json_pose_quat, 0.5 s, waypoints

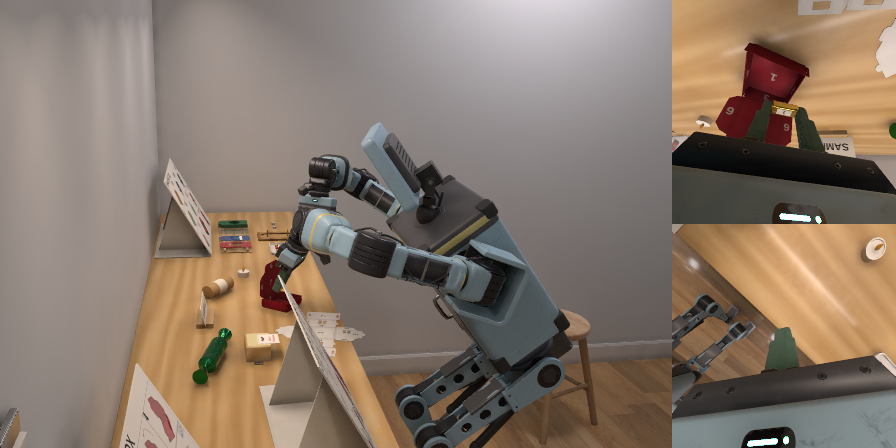R 447 -262 143, 14 21 -97, 83 -55 0, 0. L 580 -10 75, 35 -21 -92, 47 88 -2, 34. Base. Camera 774 1827 789, -18 -94 -28, -98 18 3
{"right": {"position": [0.447, -0.262, 0.143], "rotation": [0.058, -0.874, -0.470, -0.112], "gripper": 0.000}, "left": {"position": [0.580, -0.010, 0.075], "rotation": [0.197, 0.238, 0.949, -0.059], "gripper": 0.034}, "base": [0.000, 0.000, 0.000]}

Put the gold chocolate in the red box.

{"left": {"position": [0.575, -0.034, 0.065], "rotation": [0.213, 0.304, 0.926, -0.073], "gripper": 0.030}}
